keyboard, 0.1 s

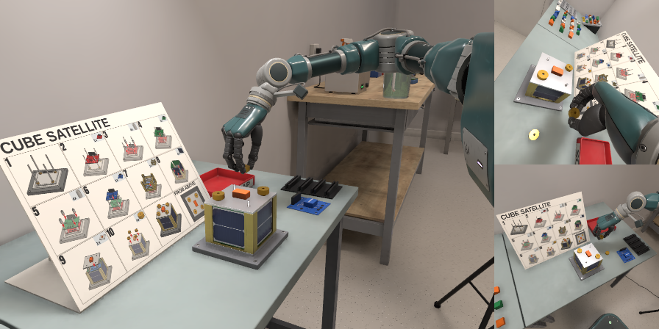R -8 287 869, -1 100 -1, -74 -1 -68, 16, tips 15 31 124, 24 61 125, 6 63 125, -10 43 56, -22 41 51. Base. Camera 420, 0 31 95, 100 1 0

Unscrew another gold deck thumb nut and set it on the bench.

> d2 f17 w10 e4 x15
